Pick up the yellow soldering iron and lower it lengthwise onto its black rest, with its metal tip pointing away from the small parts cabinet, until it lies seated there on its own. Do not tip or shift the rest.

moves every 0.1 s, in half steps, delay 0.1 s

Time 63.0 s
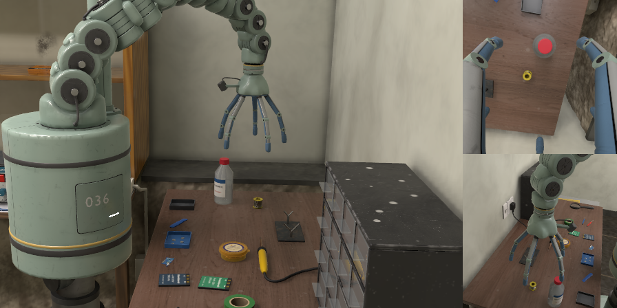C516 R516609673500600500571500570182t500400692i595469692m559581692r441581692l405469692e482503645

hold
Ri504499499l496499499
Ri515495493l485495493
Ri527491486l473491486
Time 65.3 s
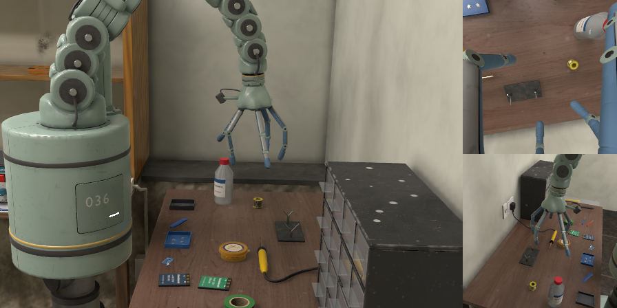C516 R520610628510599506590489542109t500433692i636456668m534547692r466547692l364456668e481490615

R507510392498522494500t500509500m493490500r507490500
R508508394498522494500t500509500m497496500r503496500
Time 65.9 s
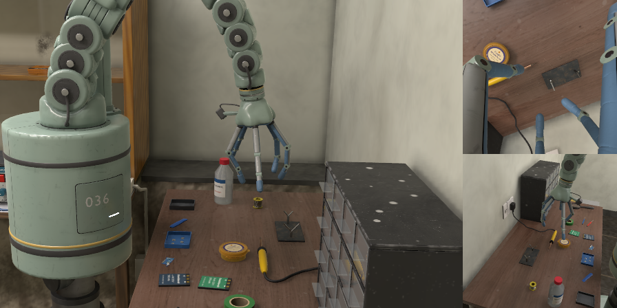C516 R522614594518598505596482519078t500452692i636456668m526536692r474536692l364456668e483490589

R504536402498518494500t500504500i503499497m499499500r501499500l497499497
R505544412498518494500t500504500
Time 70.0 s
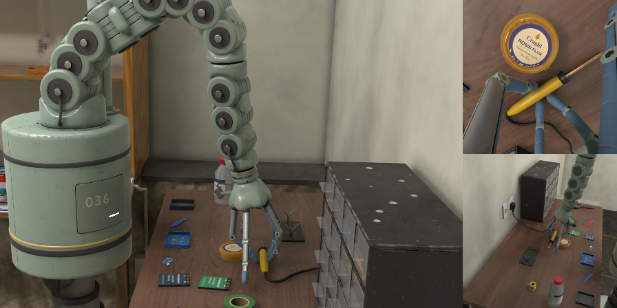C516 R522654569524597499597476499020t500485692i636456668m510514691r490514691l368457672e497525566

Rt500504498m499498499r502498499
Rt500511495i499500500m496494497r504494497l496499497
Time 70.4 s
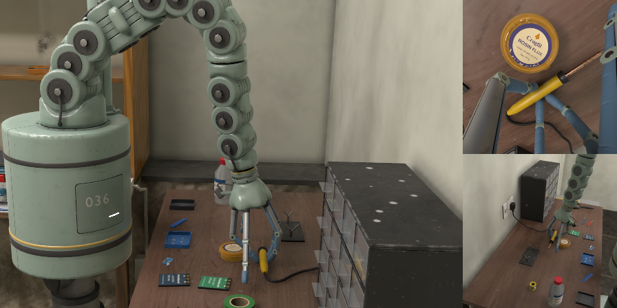C516 R522654569524597499597476499017t500486691i632457672m509512691r491512691l367457670e497525566

Ri494502505l510503508
R500492500t500517493i496501503l509503507
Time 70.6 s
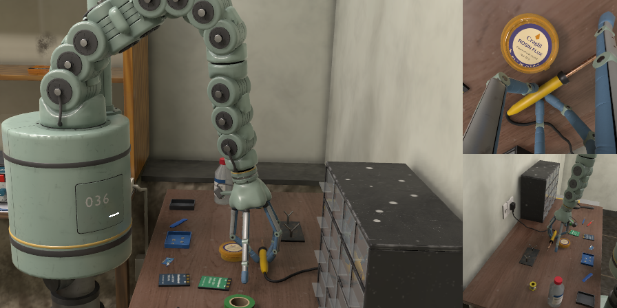C516 R522654569524597499597476499016t500486691i625459677m508511690r492512691l371458674e497525566

R502480502i496501503m493490496r507489495l507502505
R504466504i496501502r507489495l506502504
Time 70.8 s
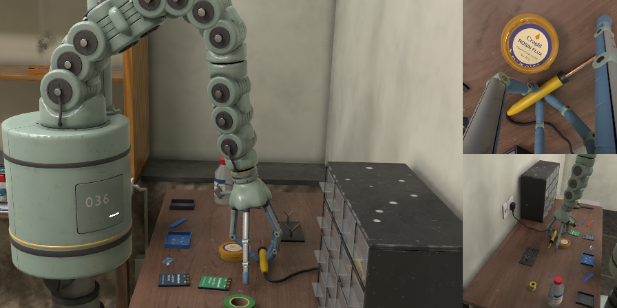C516 R522652569524597499597476499016t500486691i623460679m508511690r492512691l377460679e496523567

R507456511500500502500i497501502r507489495l505502503
R512444523502500504500i498501501r507489495l505502503
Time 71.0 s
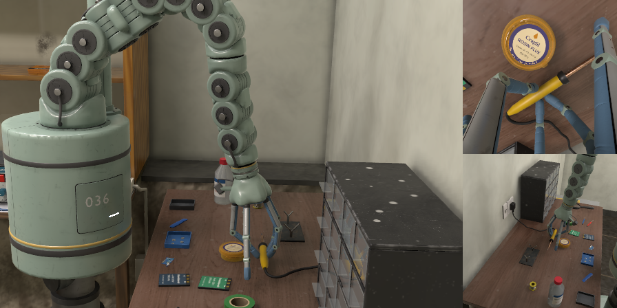C516 R522649570524597499597476499016t500486691i619461681m508511691r492512691l381461681e496519569

R519440540501500508500i494502503m493489495r507489495l506502503
R530444557501500510500i495502503m493489495r507489495l506502503
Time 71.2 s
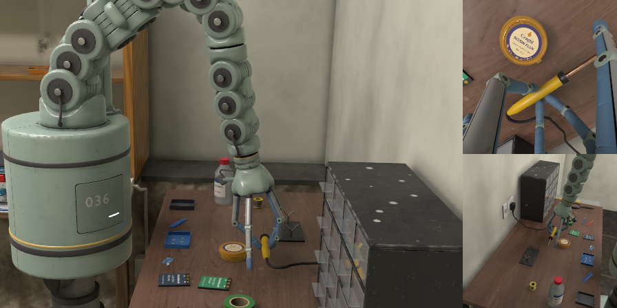C516 R524642573522597500597478499016t500486691i618462682m508512691r492512691l384462683e495513575

R536452571501498510500i494502503m493489495r507489495l506502503
R540466581501498512500i494502503m493489495r507489495l506502503
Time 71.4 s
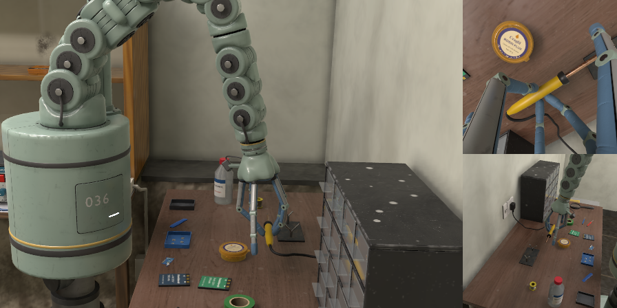C516 R527637579519598500598481499015t500486691i614463684m508511691r492511691l389464685e496509585

R545476588501500512500m493489495r506489495l506502503
R545490590501500512500i494502503m493489495r506489495l505502502
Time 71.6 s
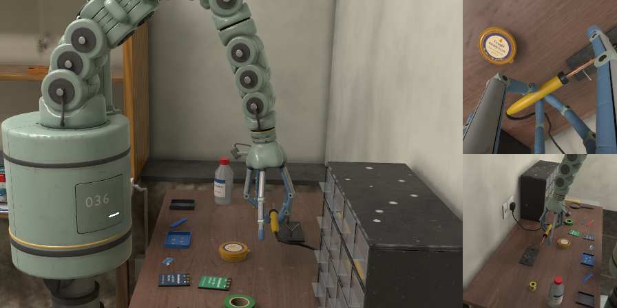C516 R531634588514599499599486499015t500486691i609464686m508511691r492511691l393465687e498508595

R543498588501500510500i495502502m493489495r506489495l504501501
R540510579503498510500i496501502m494489495r506489495
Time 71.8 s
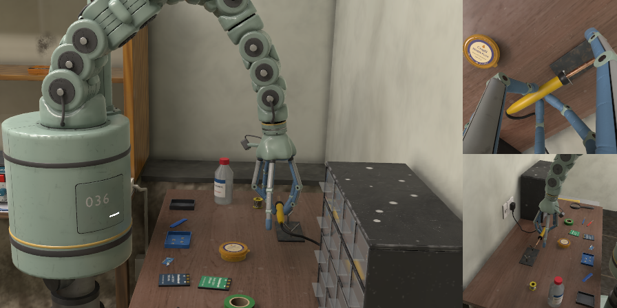C516 R535632598510600499600490499015t500486691i606466688m508512691r492511691l396466689e499511603

R536518571503498510500i498501501m494489495r506489495
R532522555503500508500m494489495r506489496
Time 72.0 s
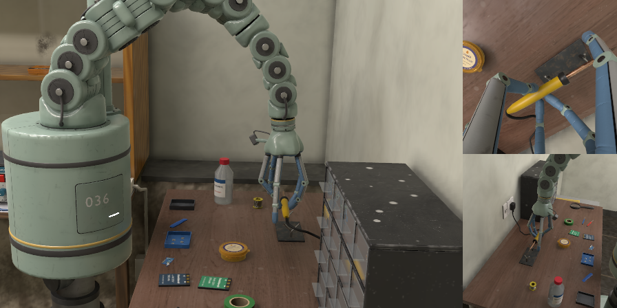C516 R539634606505600499600495500015t500486691i604466689m508512691r492511690l398467689e502515606

R523526540503500508500m494488495r506489496
R516526521m494488495r505490496
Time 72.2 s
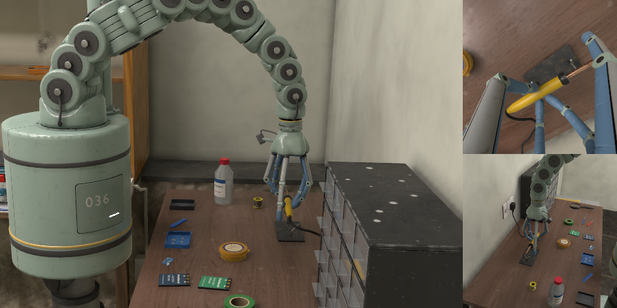C516 R541636612502600499600498500015t500486691i603466689m508512691r492511691l398467689e505520606

R509524511m494488495r505490495
R502512504502500500500m494488495r505489495
